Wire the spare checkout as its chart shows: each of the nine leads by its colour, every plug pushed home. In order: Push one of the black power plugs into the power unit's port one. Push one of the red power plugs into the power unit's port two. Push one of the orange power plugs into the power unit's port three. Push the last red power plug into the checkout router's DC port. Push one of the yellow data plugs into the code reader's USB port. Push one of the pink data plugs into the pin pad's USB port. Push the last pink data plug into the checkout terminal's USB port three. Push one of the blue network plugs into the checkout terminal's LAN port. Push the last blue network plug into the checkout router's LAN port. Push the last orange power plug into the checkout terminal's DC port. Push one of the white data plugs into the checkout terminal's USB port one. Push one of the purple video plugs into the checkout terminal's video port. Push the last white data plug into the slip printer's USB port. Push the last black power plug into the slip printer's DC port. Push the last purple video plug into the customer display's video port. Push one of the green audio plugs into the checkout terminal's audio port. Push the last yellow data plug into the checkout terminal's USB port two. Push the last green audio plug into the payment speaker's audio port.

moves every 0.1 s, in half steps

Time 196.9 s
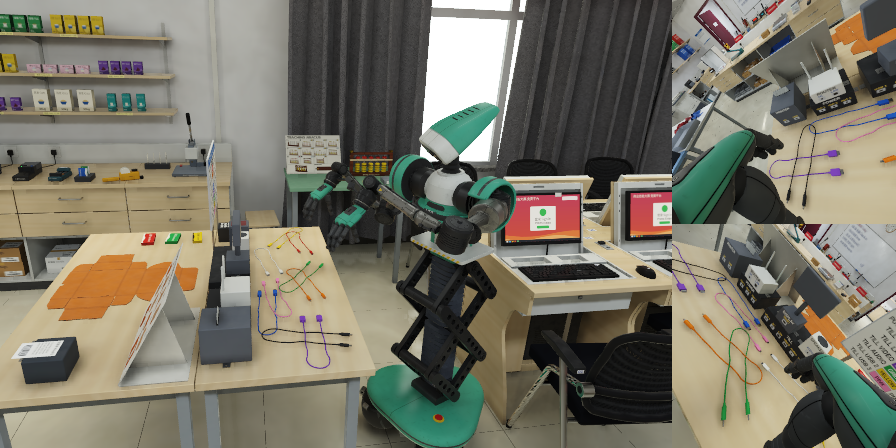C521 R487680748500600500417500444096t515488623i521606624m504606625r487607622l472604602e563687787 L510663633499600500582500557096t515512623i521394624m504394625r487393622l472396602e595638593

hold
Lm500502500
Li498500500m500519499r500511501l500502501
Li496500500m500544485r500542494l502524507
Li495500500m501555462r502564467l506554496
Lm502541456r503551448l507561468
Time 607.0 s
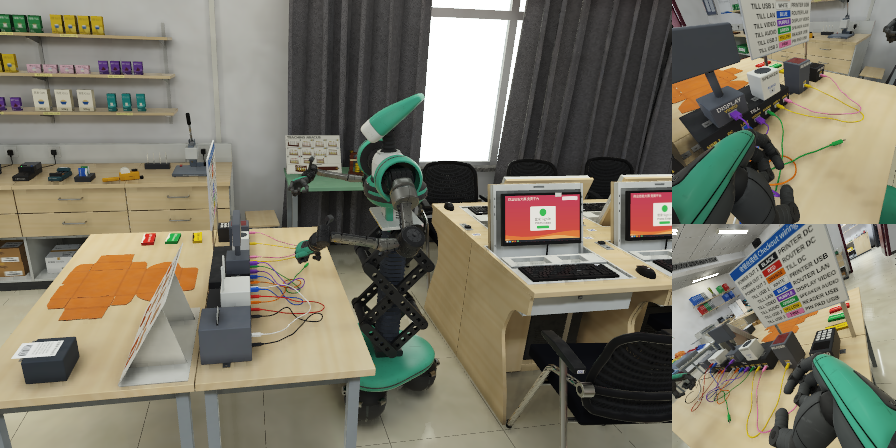C521 R458684845525540412404500472010t517530606i518565608m507543574r490540566l479539559e552678894 L479704690519586548593500463010t517471607i518435608m506457574r490460566l478461560e574675667

B500440500
B500442500
B500446499
B500449500
B500453500
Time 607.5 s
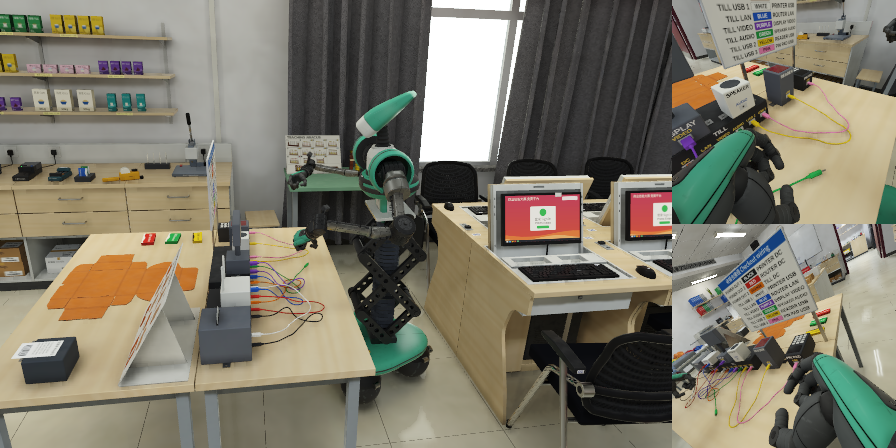C521 R454684873525540412404500472010t517530606i518565608m507543574r490540566l479539559e548678923 L475704718519586548593500463010t517471607i518435608m506457574r490460566l478461560e569675696

B500457500
R501498497 B500463499
B500468500
B500473500
B500478500
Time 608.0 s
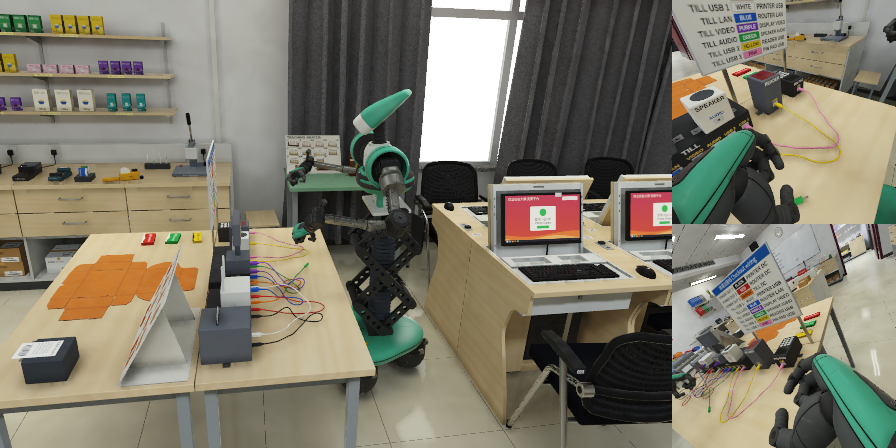C521 R451684890525540412404500472010t517530606i518565608m507543574r490540566l479539559e545678942 L473704735519586548593500463010t517471607i518435608m506457574r490460566l478461560e566675715

B500484500
B500490500
hold
hold
L501502497
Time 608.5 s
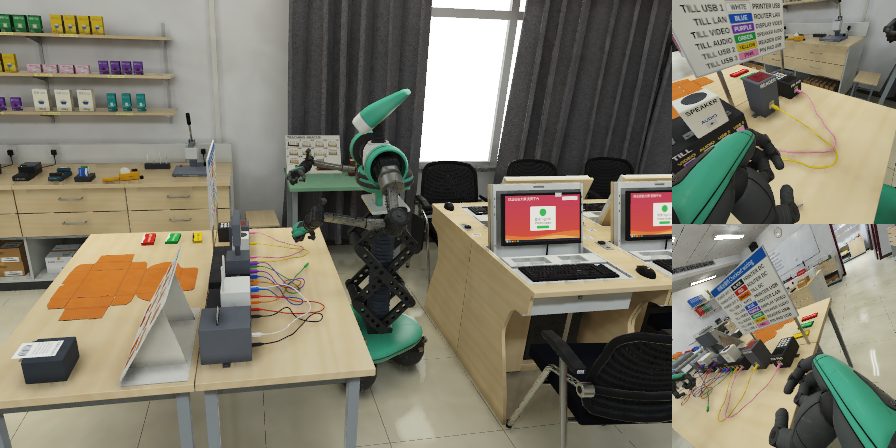C521 R451683893525541412404500472010t517530606i518565608m507543574r490540566l479539559e545678947 L472705738519586548593500463010t517471607i518435608m506457574r490460566l478461560e566675720

L501512497
L502526499
L502548499500498500500
L503566496
L504584494500498500500
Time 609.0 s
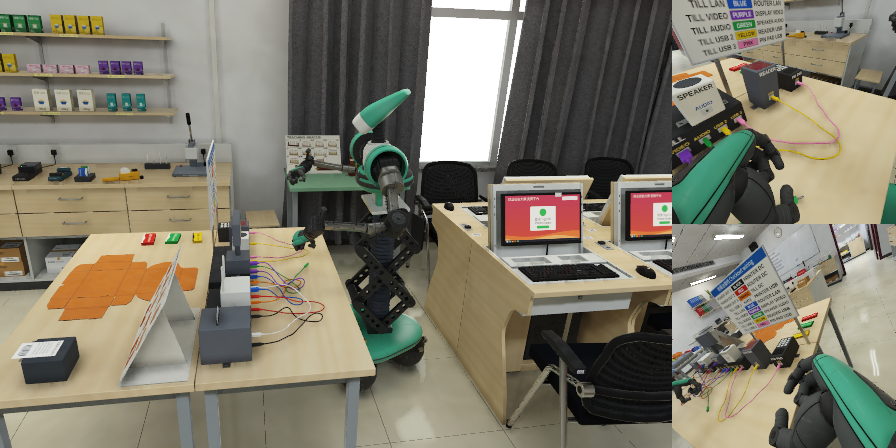C521 R451684893525540412404500472010t517530606i518565608m507543574r490540566l479539559e545678947 L472716738519585548593500464010t517471607i518435608m506457574r490460566l478461560e566678722

L504590494500498500500
L503580496
L502564499499498503500
L500542500
L500526500
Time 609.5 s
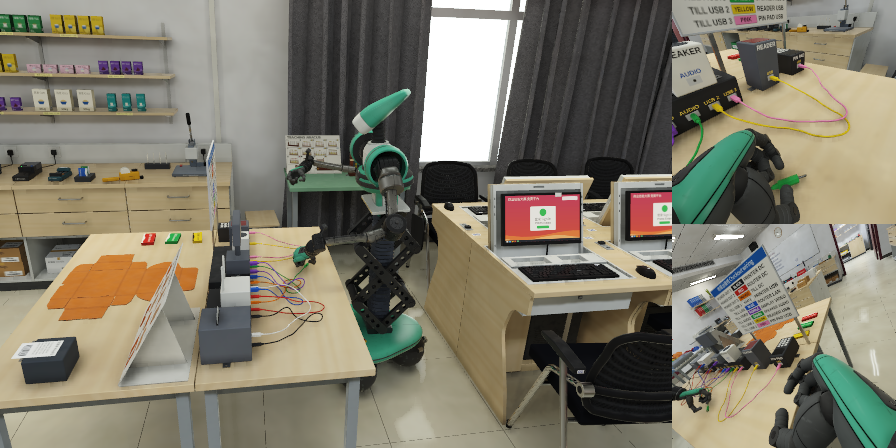C521 R451684893525540412404500472010t517530606i518565608m507543574r490540566l479539559e545678947 L473733737518586549594501465010t517471607i518435608m506457574r490460566l478461560e566684726

L500510500
hold
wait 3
L500500500
L500504500
L501508502500502500500
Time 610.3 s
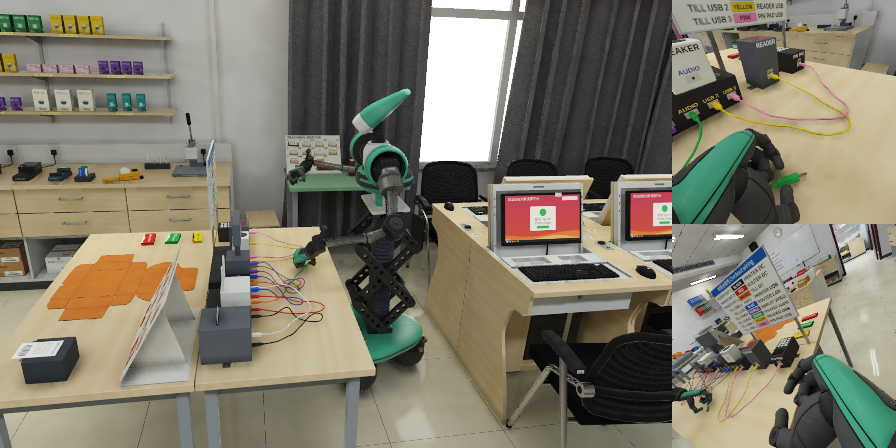C521 R451684893525540412404500472010t517530606i518565608m507543574r490540566l479539559e545678947 L473734737518586548594500465010t517471607i518435608m506457574r490460566l478461560e565684727

L500512504
L499512503500502500500
L500510500
L500508500
L500508500
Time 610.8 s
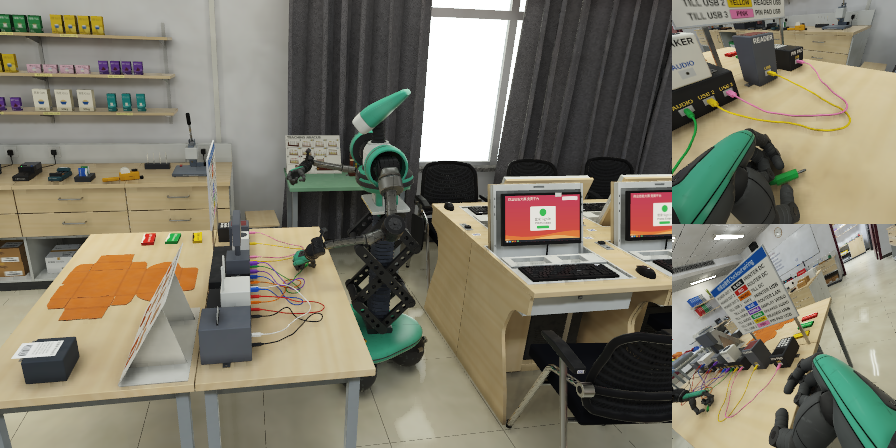C521 R451684893525540412404500472010t517530606i518565608m507543574r490540566l479539559e545678947 L473737737518586548593500464010t517471607i518435608m506457574r490460566l478461560e564685728

L500506500
L500506500
L500506500
L500506500
L500500500
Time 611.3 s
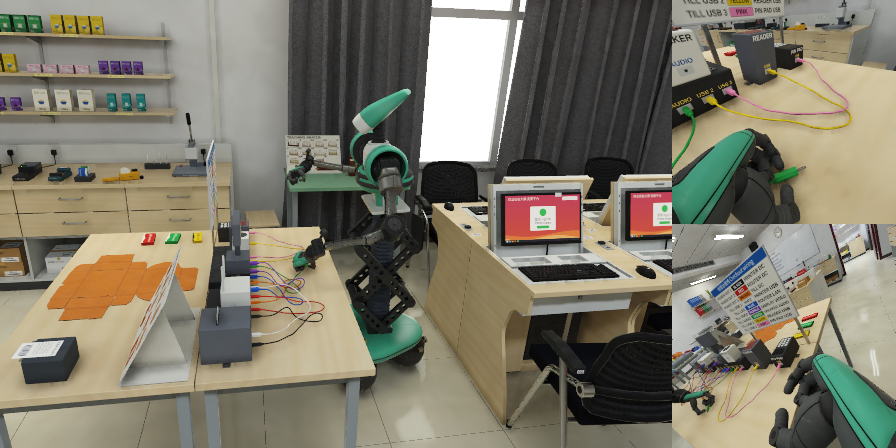C521 R451683893525540412404500472010t517530606i518565608m507543574r490540566l479539559e545677947 L473738738518586548593501464010t518471606i518435608m506457574r490460566l478461560e564685728

hold
Lm500499500
hold
hold
hold
Lt500495500i500505500
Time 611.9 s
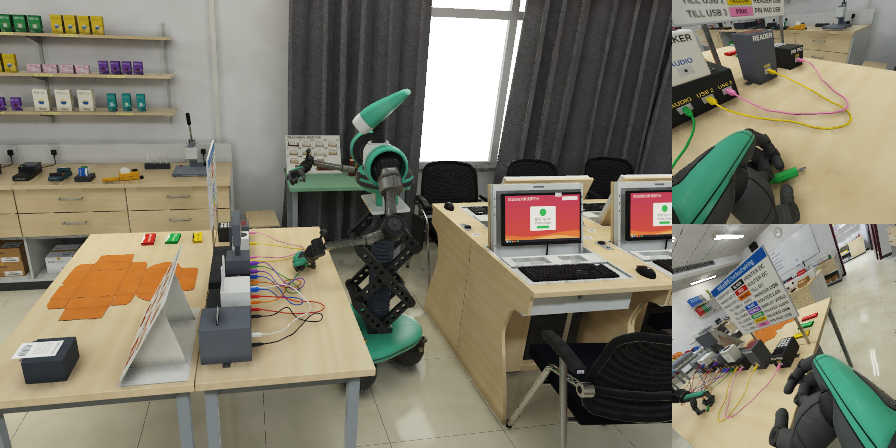C521 R451684893525540412404500472010t517530606i518565608m507543574r490540566l479539559e545678947 L473738738518586548593500464011t518471606i518435608m506456574r490460566l478461560e564685728

hold
Li500505500
Li501505500
Li501505500
Lt500499500i501505500
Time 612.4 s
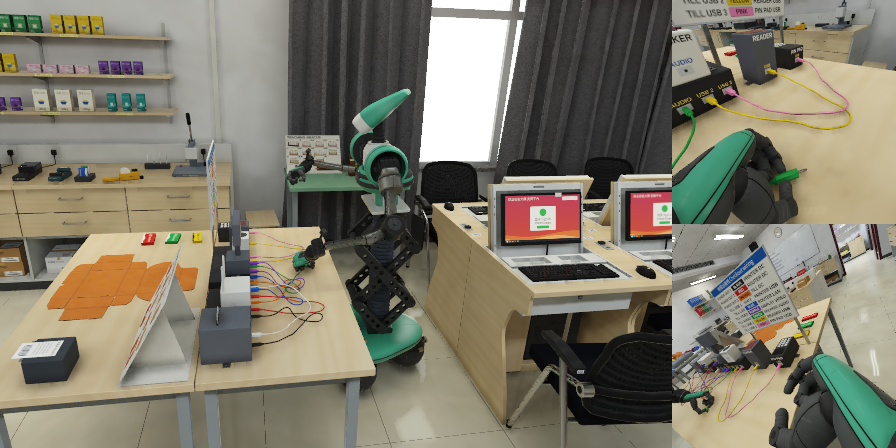C521 R451684893525540412404500472010t517530606i518565608m507543574r490540566l479539559e545678947 L473738738518586548593500464003t518466606i518441608m506456574r490460566l478461560e564685728

Lt500500499i500503499
Lt501491495i502510494m500501498r500500498l501500498
Lt502483491i503516490m500500497r500500497
Lt502485492i503514491m500500497l501500497
Lt501490495i501510494m500500497r500500497
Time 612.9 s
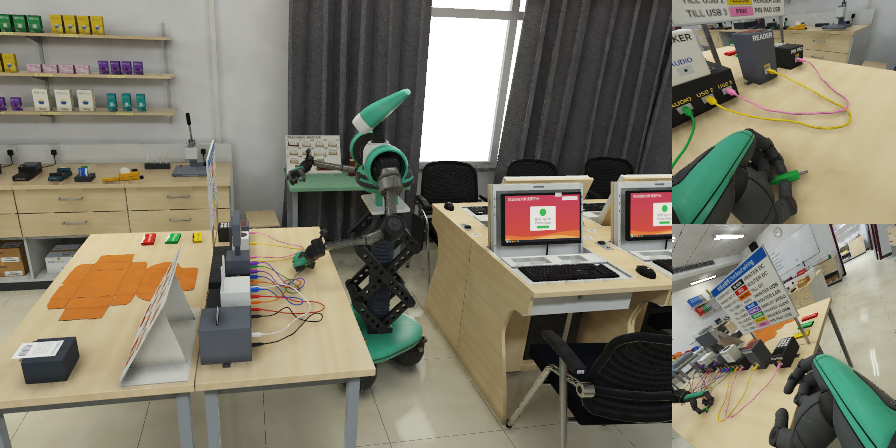C521 R451684893525540412404500472010t517530606i518565608m507543574r490540566l479539559e545678947 L473739738518586548593500464000t518465606i519444608m506456572r490460564l479461558e564685728

Lt501492496i502508495m500500497r500500497l501500497
Lm500500497r500500497
Lm500500497r500500497l500500498
Lm500500497r500500497l500500498
hold
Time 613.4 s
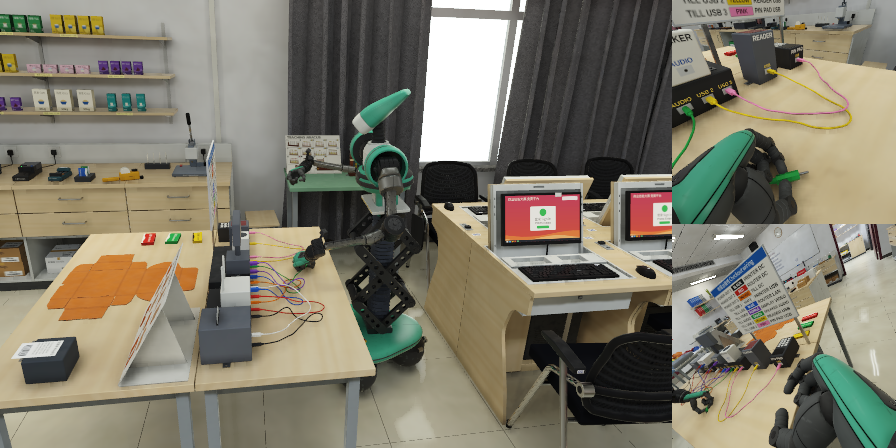C521 R451684893525540412404500472010t517530606i518565608m507543574r490540566l479539559e545678947 L473739738518586548593500464000t518465606i520444608m506456567r491460559l479460554e564685728

L501496502m500500497r500499498l500499498
L501492502
L500482500
L499470498500498500500m500499498r499499499l500499499
L497454499500494500500
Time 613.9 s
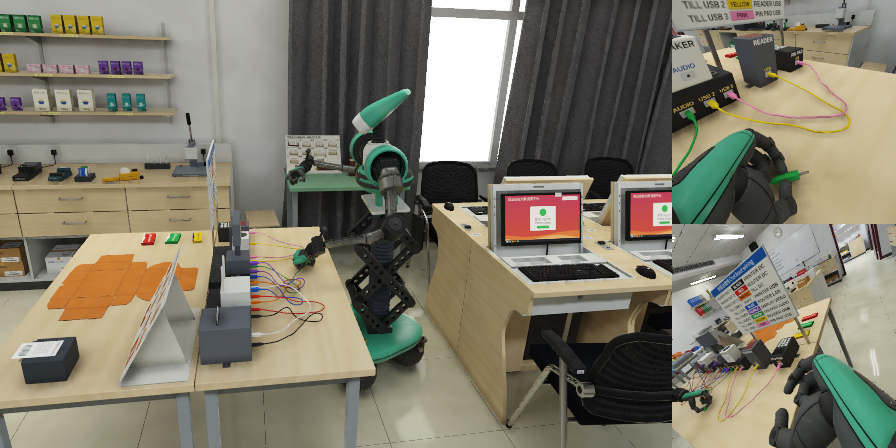C521 R451684893525540412404500472010t517530606i518565608m507543574r490540566l479539559e545678947 L473735738518586548594500465000t518465606i520444608m506456564r490459557l479459552e565684727

L496436500500490500500
L490420498500482500500r500498499l500499499
L485412496501474497500
L480418496501466497500
L476430496500458500500t501489495i500510494
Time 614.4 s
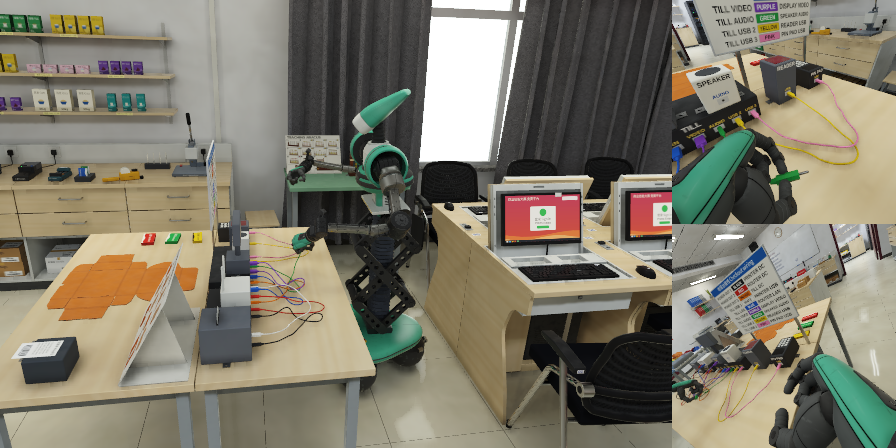C521 R451683893525540412404500472010t517530606i518565608m507543574r490540566l479539559e545678947 L469715737509586551599500483001t518465606i520444608m506455563r490457556l478458551e570680724

L474450497500450500500t502487494i501512493
L471468496500444500500t502486492i502514492
L471480494500442500500t502484491i503515491
L469486495500440500500t503482489i504517488
L469488495500440500500i503518487
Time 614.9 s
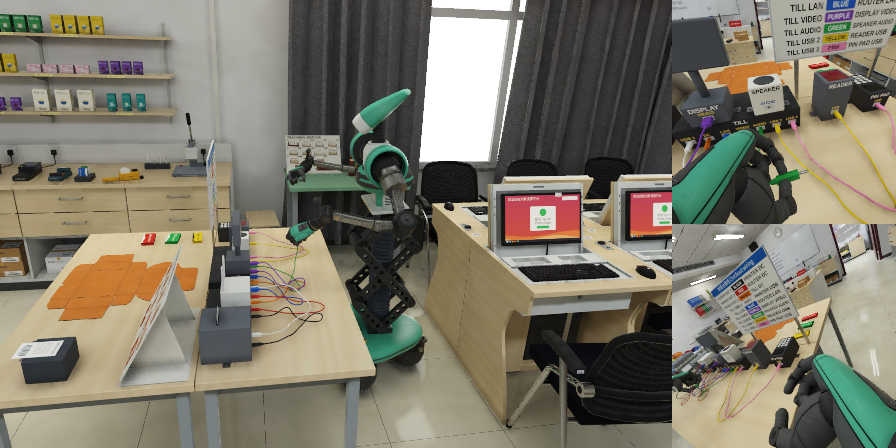C521 R451683893525540412404500472010t517530606i518565608m507543574r490540566l479539559e545678947 L461707736484586549595500532000t518465606i519444608m506455563r490457556l478458551e575680725

L467490496500440500500e488532526
L467492496500438500500i504517488e475540535
L467496496497438499500e463544538
L467498496497438499500
L467502496498438501500
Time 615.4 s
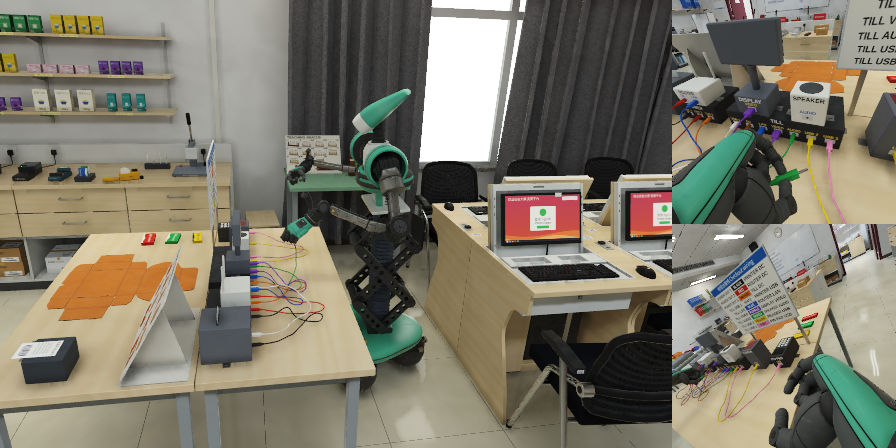C521 R451684893525541412404500472010t517530606i518565608m507543574r490540566l479539559e545678947 L452705734461586534565500576000t518465606i519444608m506455563r490457556l478458551e569690734

L465504497500438500500
L465506497499440498500
L466506499499440498500
L468506498499440498500
L465508497499442498500
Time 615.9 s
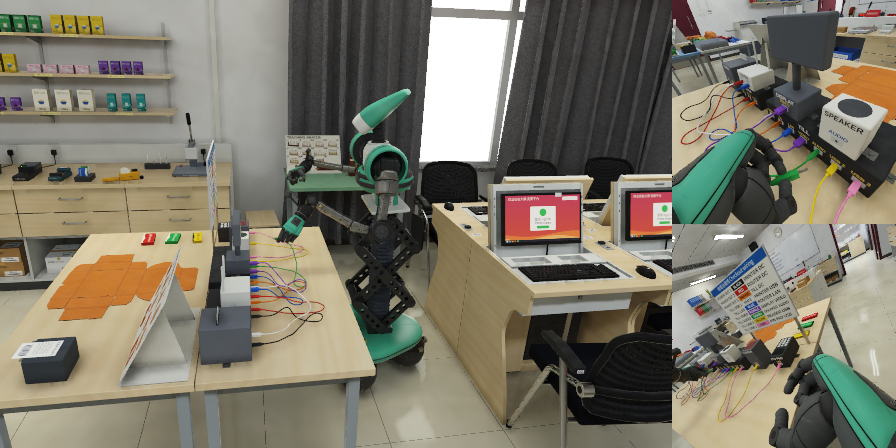C521 R451684893525541412404500472010t517530606i518565608m507543574r490540566l479539559e545678947 L443706732449585509516499599000t518465606i519444608m506455563r490457556l478458551e551698747

L461512497499450498500e418500537
L459516498499460498500
L455522495499472498500t502483490i504516489
L454526493499482498500t501487493i503512492
L459526493t501491495i502509494m500499499r500499499
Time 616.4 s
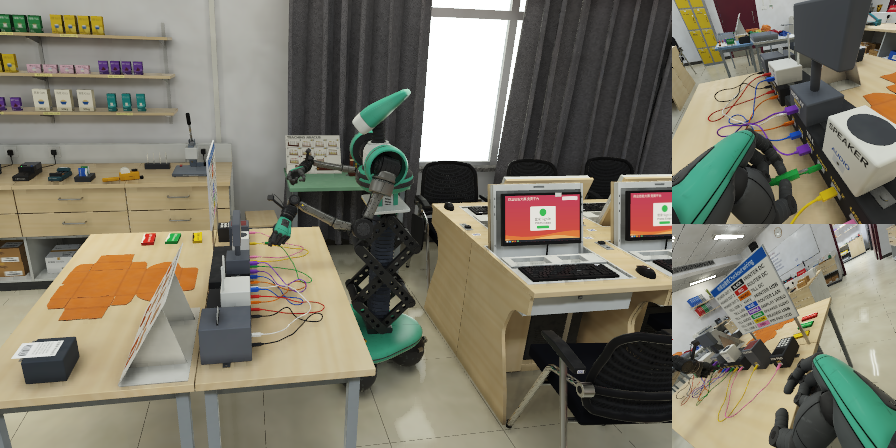C521 R451684893525541412404500472010t517530606i518565608m507543574r490540566l479539559e545678947 L433710730449586493485500599000t518465606i519444608m506455563r490457556l478458551e533697755

L468522493t501489494i502511493
L478514495t501487493i503513492
L488508497t501485491i501514490m500501501
Li499514491r499500500
Lt503490494i501509494m500501500
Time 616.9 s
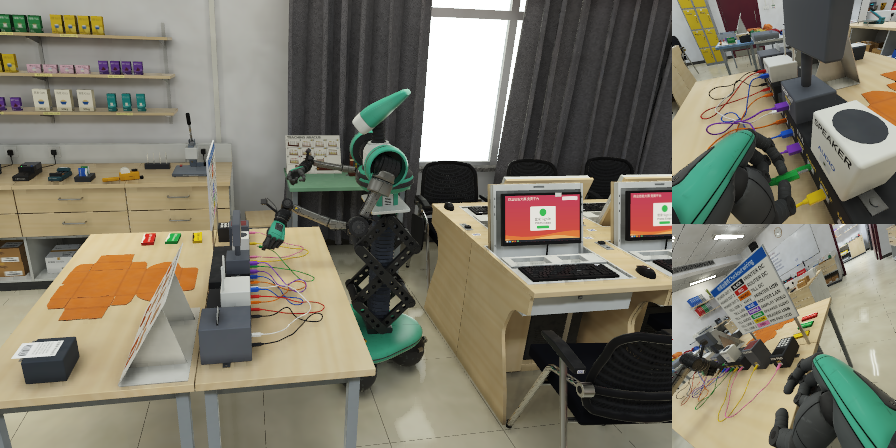C521 R451684893525541412404500472010t517530606i518565608m507543574r490540566l479539559e545678947 L426715729450586492483500599000t517465606i520445608m506455562r490456555l478458550e529695756

Lt502492495i500508495
Lt502492496i501508495
hold
hold
hold
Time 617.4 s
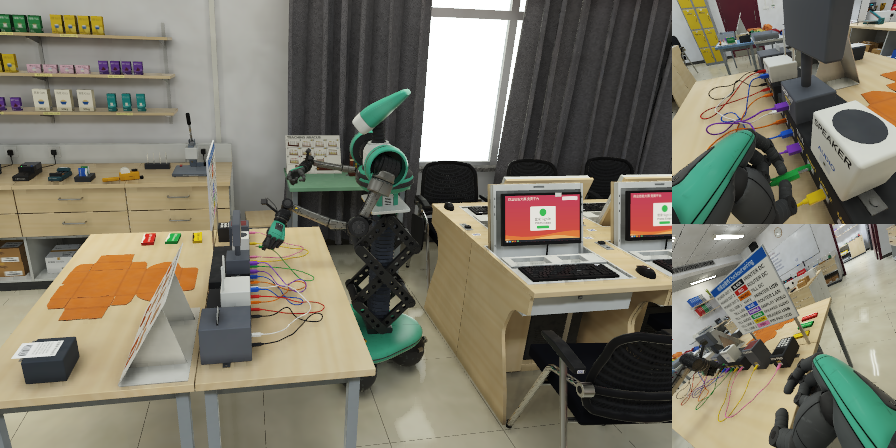C521 R451684893525540412404500472010t517530606i518565608m507543574r490540566l479539559e545678947 L426715729450586492483500599000t518465606i519445608m506455562r489457555l478458550e529695756

L490500498502496490500
L479500494504494480500
L473498495505492473500t501490495i501509495m500499501
L476498496505492473500t501491496i501508496
L486498498503496483500t501490495i501509495
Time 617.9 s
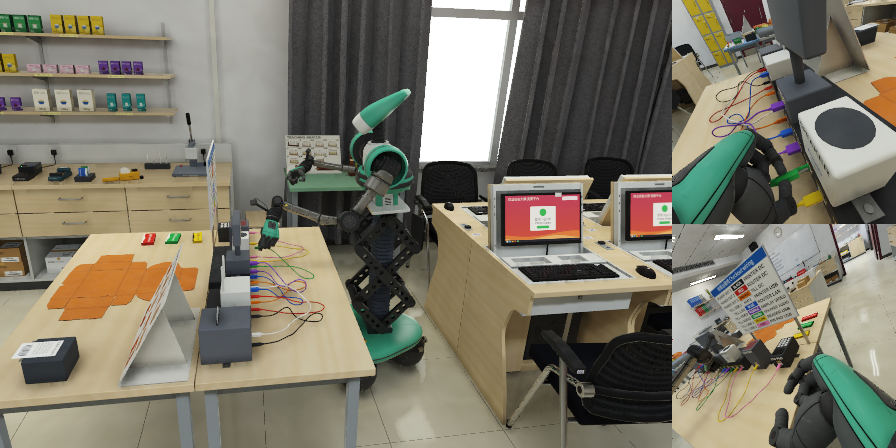C521 R451684893525541412404500472010t517530606i518565608m507543574r490540566l479539559e545678947 L422715728465593492478500598001t518465606i519445608m506455563r489457555l478458550e518689758

Lt501491495i502508495
Lt501491496
L502498499
hold
hold
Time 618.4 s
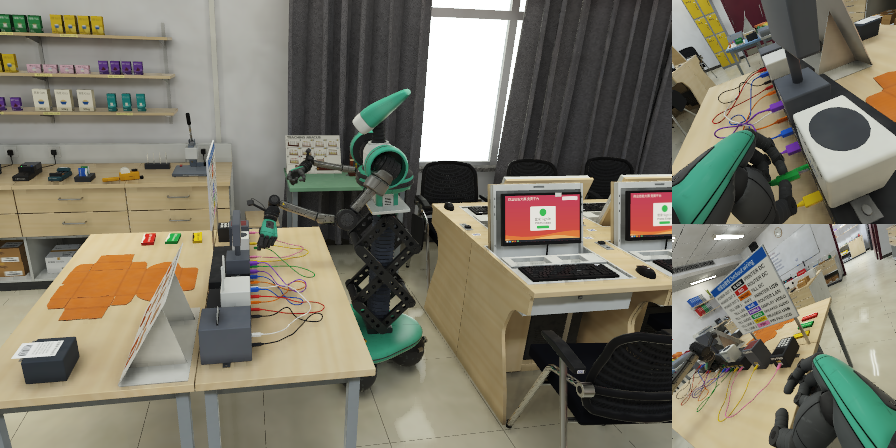C521 R451683893525540412404500472010t517530606i518565608m507543574r490540566l479539559e545678947 L422715728468594492478500598001t518465606i520444608m506455563r489457555l478458550e516688759

L500498500
L499496498
L495496498
L492498497
L490498498
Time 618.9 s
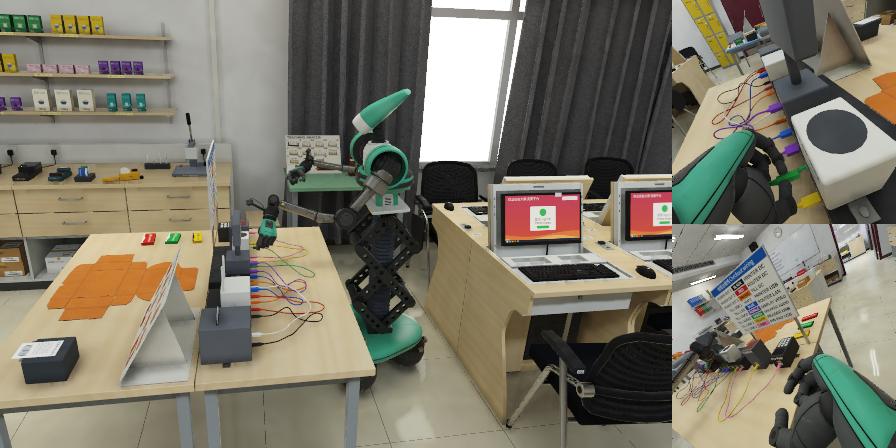C521 R451683893525540412404500472010t517530606i518565608m507543574r490540566l479539559e545678947 L421715728468594492478500598001t518465606i520444608m506454563r489457555l478458550e515687759

L490498498
hold
hold
Lt502489494i501510494
Lt502487493i501512493
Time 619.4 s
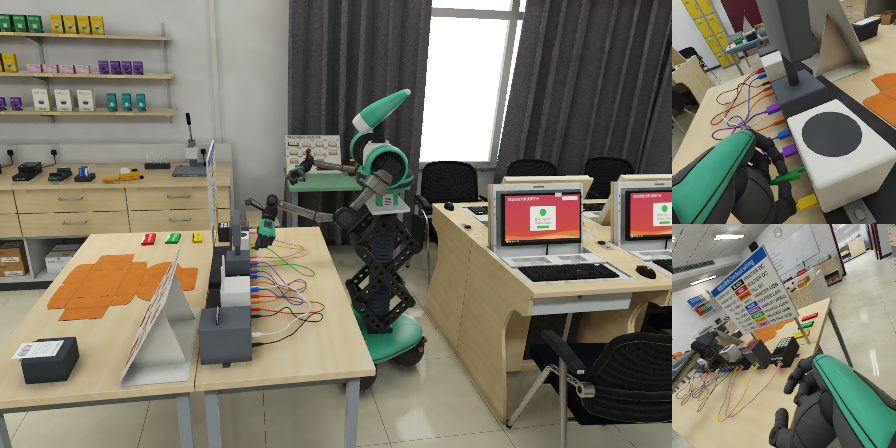C521 R451683893525541412404500472010t517530606i518565608m507543574r490540566l479539559e545678947 L420715728468594492478500598001t517465606i520444608m506454563r489457555l478458550e514686759

L498500501500498500500t503483490i502515489r500500501
L496500500500496500500t504476483i503522482m500501500
L491500500500494500500t505473480i504525479
L488498497500492500500
L487498495500490500500t506472479i506526478
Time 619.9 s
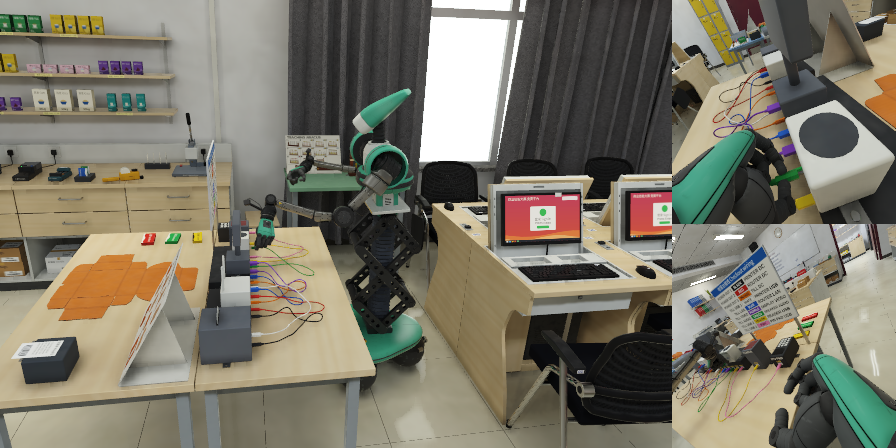C521 R451683894525540412404500472010t517530606i518565608m507543574r490540566l479539559e545678947 L419715728468594491474500597000t517464606i519444608m506455563r490457556l478458551e512685760

L488500494500490500500
L486498494500492500500
L483498493500492500500
L482498491500492500500
L480498492500494500500t507473480
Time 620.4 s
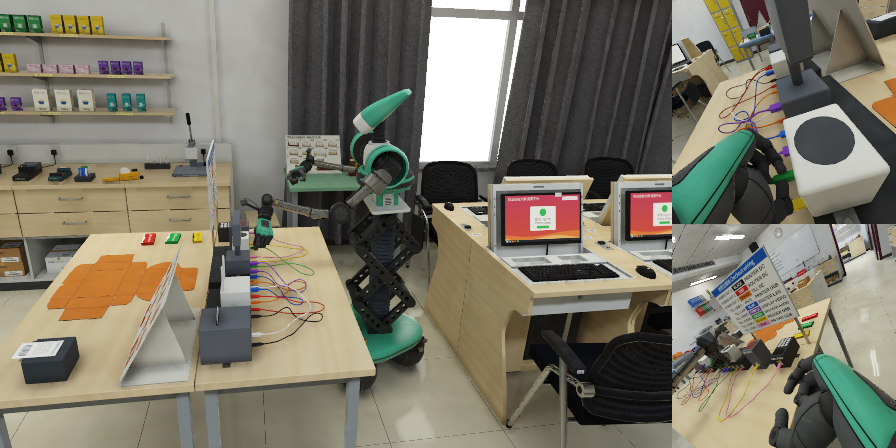C521 R451683894525540412404499472010t517530606i518565608m507543574r490540566l479539559e545678947 L418715728469595489467500595000t514464606i518444609m506455563r490457556l478458551e508682762

L478498491501494502500
hold
hold
L488496494498500501500
hold
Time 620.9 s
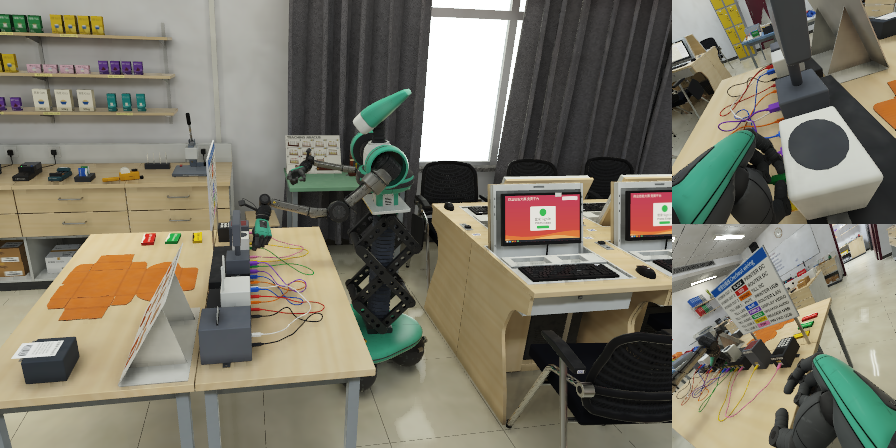C521 R451683894525540412404500472010t517530606i518565608m507543574r490540566l479539559e545678947 L416715728469594489465500594000t512463606i518444609m506455563r490457556l478458551e506680762

L490496494t507479486i505522484
L493496495500500500500t503492496i502508495
L498496496t500501500i500499500
Lt500501500
L501494497t500502500i499498500
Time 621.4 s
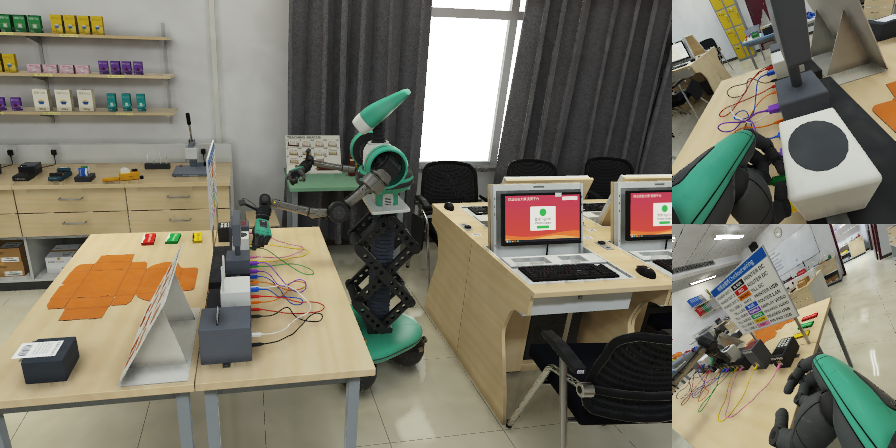C521 R451684893525540412404500472010t517530606i518565608m507543574r490540566l479539559e545678947 L416714727469594488465500594000t512464606i519443609m506455563r490457556l478458551e507681762

L504492500t500503500i499497500
L507488501t501506500i499494499m500500502r500501501l500501501
L510478502t503505500i499493499m500501506r500500503l501503503
L517470503500502500500t504503500r500501504l500501504
L532462507500506500500t504501501i500498500m500500506r500501503l501502504e526520481
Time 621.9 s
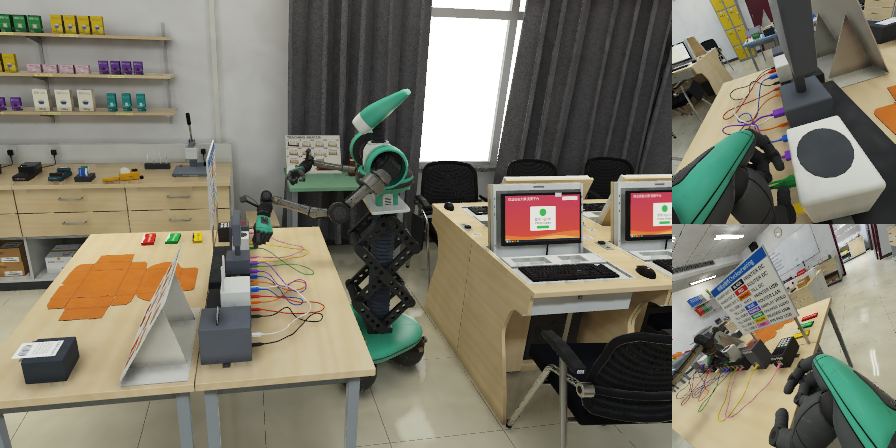C521 R451684893525540412404500472010t517530606i518565608m507543574r490540566l479539559e545678947 L417711727469594488465500594009t514470606i518436608m506456567r490457558l478460553e508682761

L549458510500512500500m500500506r501503504l501501505
L568458512502518499500r500502504l501501504
L582460514502522499500t501500500r500501505l500500504
L593462517501526497500m500500501r500500502l500500502
L600464518499528498500r500500502
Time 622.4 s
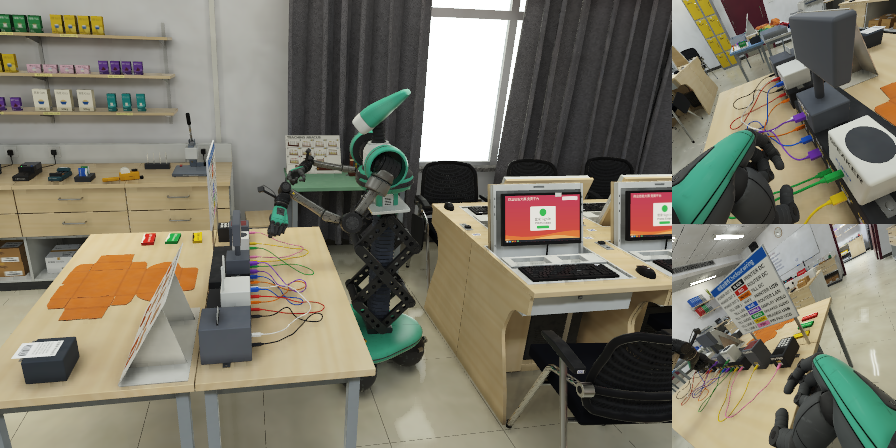C521 R451684893525540412404500472010t517530606i518565608m507543574r490540566l479539559e545678947 L436699731467594494481500598010t517471607i518435608m506457574r490460565l478461559e524692754

L602466517500528500500e586528467
L600466518502528499500e584520468
L586470516501524497500
L571476513501520497500
L548484508501514497500
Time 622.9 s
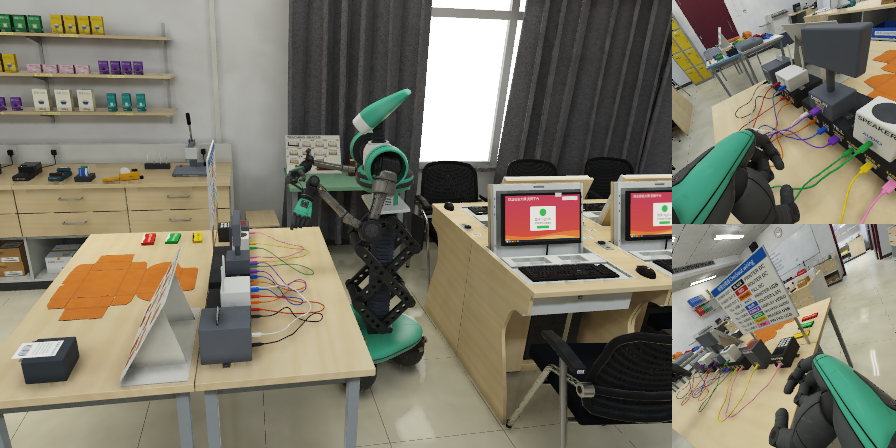C521 R451683893525540412404500472010t517530606i518565608m507543574r490540566l479539559e545678947 L459691735466594501504500600010t517471607i518435608m506457574r490460566l478461560e543697747

L531490505501510497500
L514494502
hold
L500500500500500500500
hold
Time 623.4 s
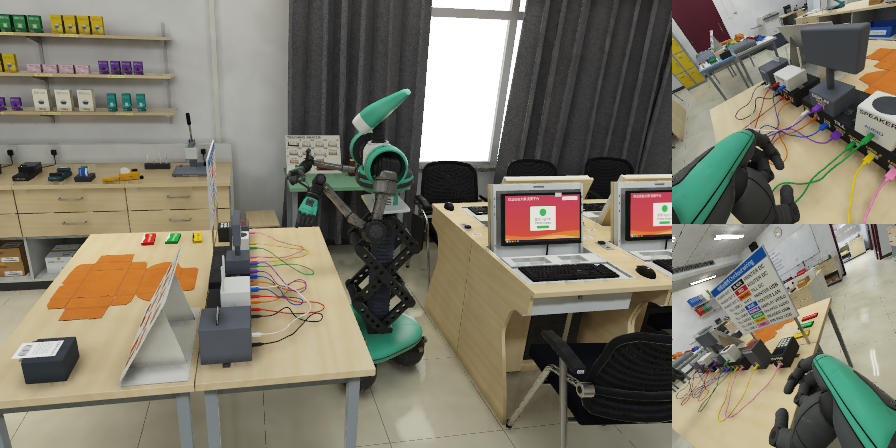C521 R451684893525540412404500472010t517530606i518565608m507543574r490540566l479539559e545678947 L463690735467594503508500600010t517471607i518435608m506457574r490460566l478461560e547697747

hold
hold
hold
hold
hold
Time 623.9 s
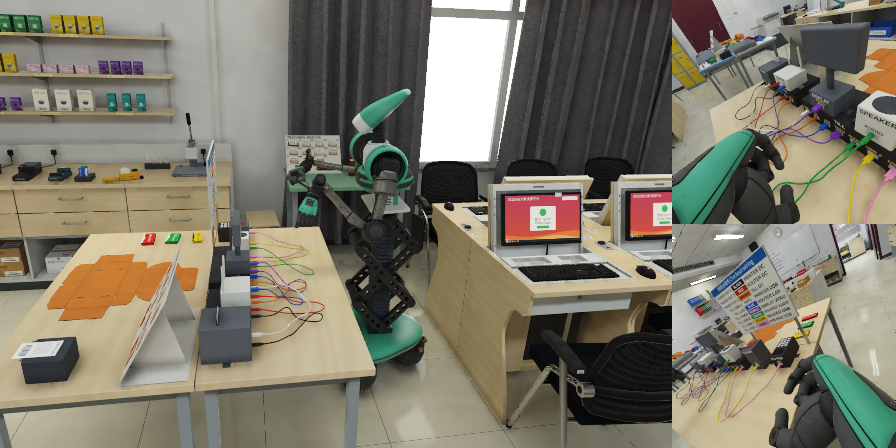C521 R451684893525540412404500472010t517530606i518565608m507543574r490540566l479539559e545678947 L463690735467594503508500600010t517471607i518435608m506457574r490460566l478461560e547697747

done
